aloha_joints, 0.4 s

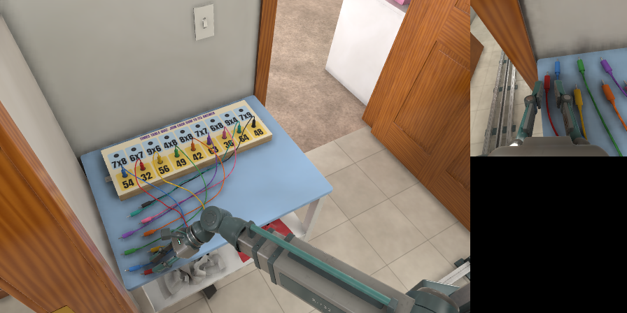R joints 27 75 33 37 58 -58 94, 659 -130 35, 68 46 -57, 56 -83 0, 21. Torso joints 574. Base. Camera 378 222 1030, 11 -62 -78, -98 -20 2
[0.476, 1.307, 0.033, 0.037, 1.009, -1.013, 1.639, 0.22, 0.574, 0.000, 0.000, 0.000]

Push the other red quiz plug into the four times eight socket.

[0.437, 1.275, 0.034, 0.037, 1.021, -0.922, 1.660, 0.22, 0.574, 0.000, 0.000, 0.000]
